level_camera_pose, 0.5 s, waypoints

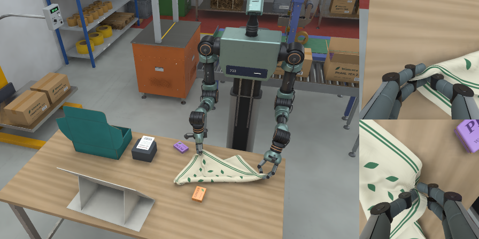R 72 1229 1244, 6 99 -13, -6 13 99, 0, tips 0 -9 145, 12 5 147, -12 4 147. L 410 1245 1062, -35 83 -44, -89 -15 43, 0, tips 0 15 144, 12 3 146, -12 7 144. Base. Camera 1297, -2 62 78, 100 4 0
R518807561506599487494513599000t500500500i500500500m500500500 L602811516465583456411485543000t500500500i500500500m500500500 B500500500

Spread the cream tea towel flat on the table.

R515784549507592462447535577000t500510496i500490495m500491496 L601785511461583460415484550000t500495498i500505496m500502499
